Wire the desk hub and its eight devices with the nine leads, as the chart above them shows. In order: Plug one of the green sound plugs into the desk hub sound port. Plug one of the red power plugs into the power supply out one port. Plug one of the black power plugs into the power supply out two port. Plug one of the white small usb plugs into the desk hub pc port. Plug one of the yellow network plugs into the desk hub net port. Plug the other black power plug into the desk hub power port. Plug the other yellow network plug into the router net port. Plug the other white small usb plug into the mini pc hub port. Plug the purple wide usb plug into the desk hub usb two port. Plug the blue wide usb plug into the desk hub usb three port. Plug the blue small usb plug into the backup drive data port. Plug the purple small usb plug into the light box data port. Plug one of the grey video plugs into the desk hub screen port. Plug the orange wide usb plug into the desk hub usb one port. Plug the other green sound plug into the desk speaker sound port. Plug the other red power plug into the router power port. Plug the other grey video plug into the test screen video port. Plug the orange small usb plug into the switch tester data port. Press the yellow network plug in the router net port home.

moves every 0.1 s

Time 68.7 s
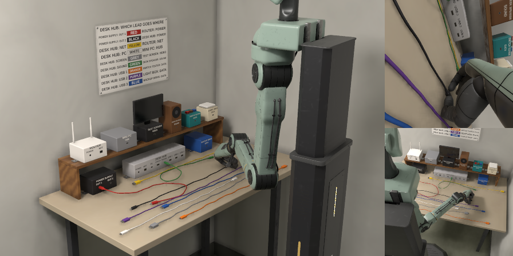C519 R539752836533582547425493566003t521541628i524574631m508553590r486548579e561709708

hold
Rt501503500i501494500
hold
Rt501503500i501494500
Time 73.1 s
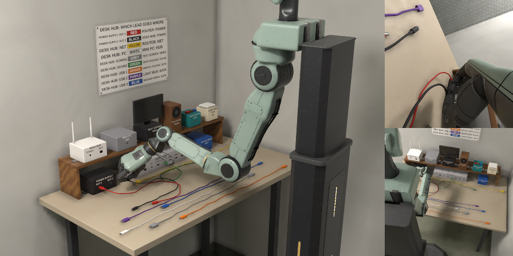C519 R423740766459584537426494433000t521544628i524569631m508554576r486552567e535704717

R469516493499492501500
R476516504500496501500
R484513510
R492507508
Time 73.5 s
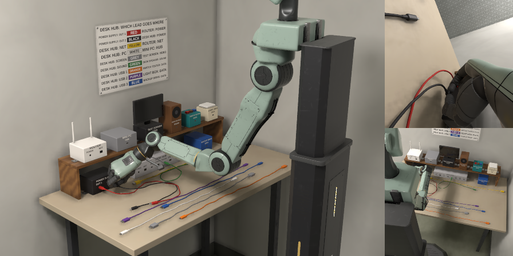C519 R414746768457583535430494429000t521544628i524569631m508554576r486552567e527699722

hold
Rt505520488i504481487
Rt505516491i503484490m500501498r500500499
R500500501t504512494i502488493r500501498
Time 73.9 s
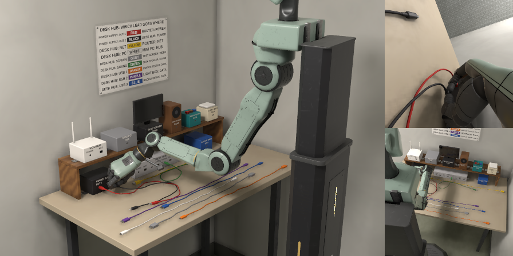C519 R413746768457583535430493429000t523545628i528569631m508554575r486552567e526699723

R498500503t503509495i500490494r500501499
R497500504500499500500
R497500504t502510495i501491495m500500501r500499501
R497500503
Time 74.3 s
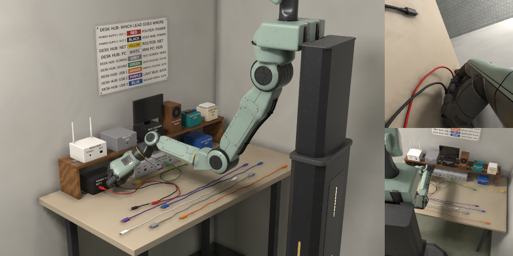C519 R412747769456583534431493428000t524544628i525569631m508555574r486552566e525698724

R497499503
R498500502
R498500502
R498500502
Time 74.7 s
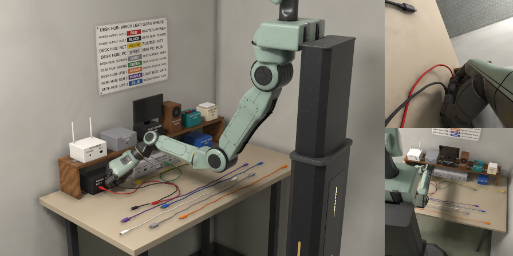C519 R411746771456583534431493428000t523544628i524569631m508555575r486552567e524697725

R498499502
R498499502
R498500503t501512494i502489494
R497500503500499501500t502514492i503487492m500499501
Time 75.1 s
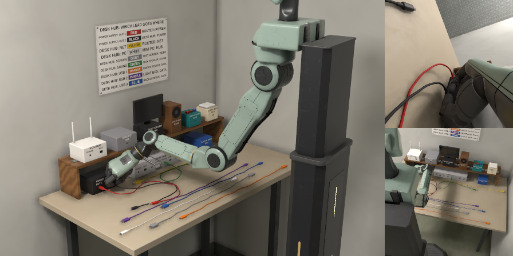C519 R411746771456583534431493428000t524544628i524569631m508555575r486552567e523697726

R497500504t502517491i504484491
R496499504t502519489i504483489
Rt501521488i504481488
Rt501522487i504480487
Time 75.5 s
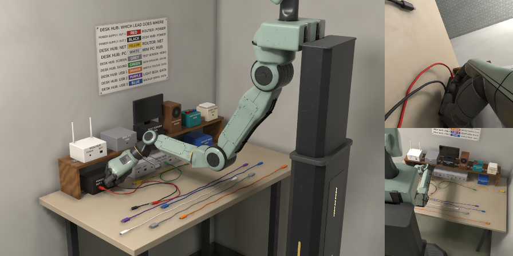C519 R410746771456583533432493427000t525544628i524569630m508554576r486552567e522696726

R498500503
Ri504480487
hold
hold
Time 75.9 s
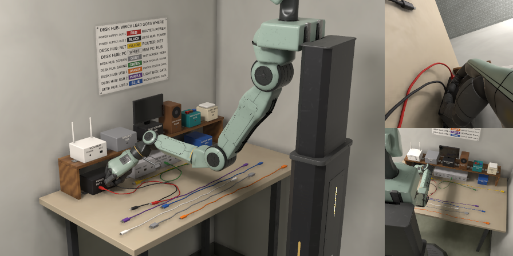C519 R410746771455583534432493427000t525544628i524569630m508554576r486552567e522696726

R497500504
R496500505501500500500
R495501506
R495501507
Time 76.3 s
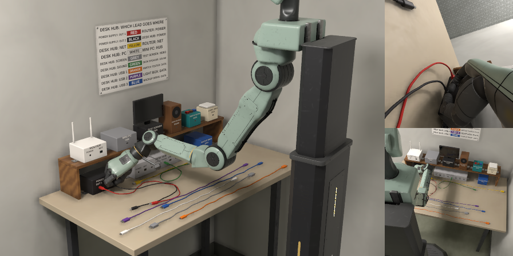C519 R410746771455583534432493427000t526544628i524569630m508554576r486552567e522696727

R494501507500499500500
R494501508
R494500508
R494500507
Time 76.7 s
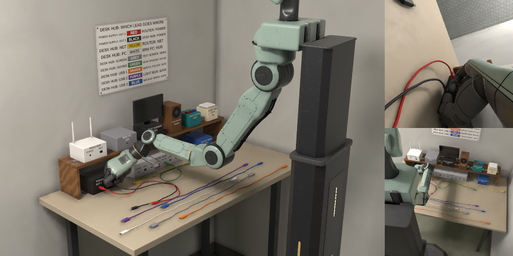C519 R409746772455583533433493426000t526544628i524569630m508554576r486552567e521695728

hold
hold
hold
R498500504t499512494i502489494
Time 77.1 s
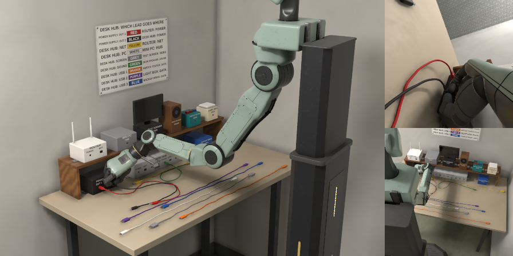C519 R408746773455583533433493426000t526544628i524569630m508554576r486552567e520694728

R501500501t501500500i500499500
R501500500t500499500i500501500
R502501499
R505501495501500500500t500499500i500501500
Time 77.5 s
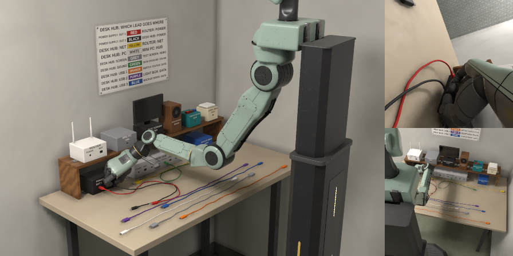C519 R409746773455583534432493427001t526542629i524571631m508554576r486552567e521695728

R508502491503500499500t500499500i500501500
R510502489503500498500t500497499i499502499
R509501489503501499500
R506501493t499498500i500502500m500499503r500499503
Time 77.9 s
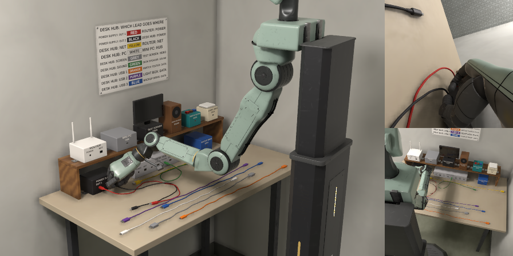C519 R413747768457582538432498427004t526540628i524573630m508554576r486552567e525699723

Rt498499501m500500507r500498506
Rt497500501m500500507r500499506
Rm500500507r500499507
Rt498502500i500499500m500499508r500499508
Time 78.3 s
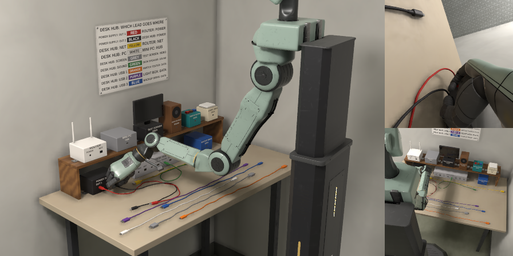C519 R413747768457582538432498427004t523539629i524573630m508553585r486549575e526699722

Rt499505500i500496501
Rr500499503
Rt500504500i500495500
Rt500503500i501494500
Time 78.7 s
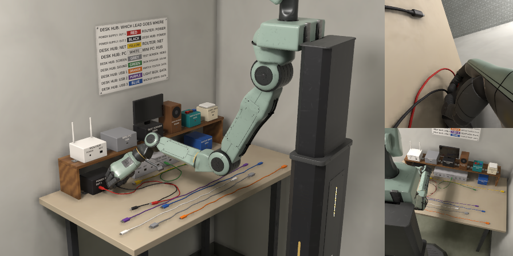C519 R413747768457582538432498427000t522544629i524569631m508552590r486548580e526699722

Rt500503500i501494500
Rt500500499i501495500
Rt500500499i500498499
Rt501505498i501495497m500500498r500500498
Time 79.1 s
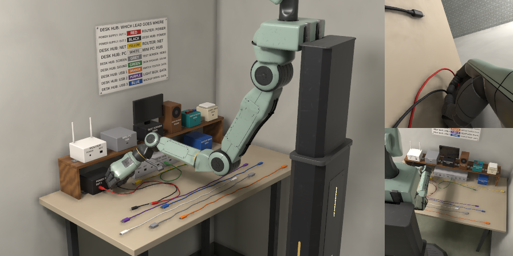C519 R413747768457582538432498427000t522544629i525565631m508552590r486548580e526699722

Rt501509496i501492495m500499496r500500496
Rt501510495i502491494
R499499502m500500496r500500496
R498497503m500500496r500500497
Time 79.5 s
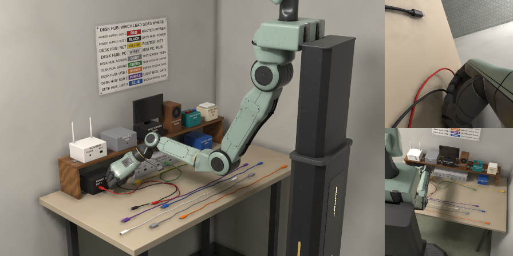C519 R413747768457582538432498427000t523545629i526565631m508552585r486548575e526699722

R497497504m500500496r500500497
R496498505i501491495m500500496r500501497
R495498505
R495498505m500500496r500501497
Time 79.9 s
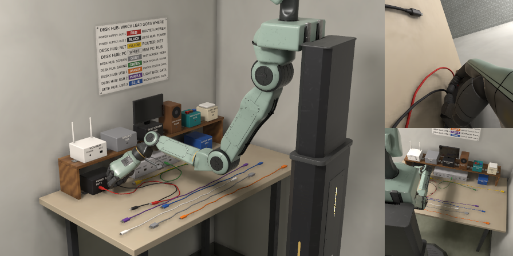C519 R413746769457582537432498427000t523545628i525565631m508552580r486549571e525698723

R495499506
R494499507m500501497r500501497
hold
R495497505501500500500
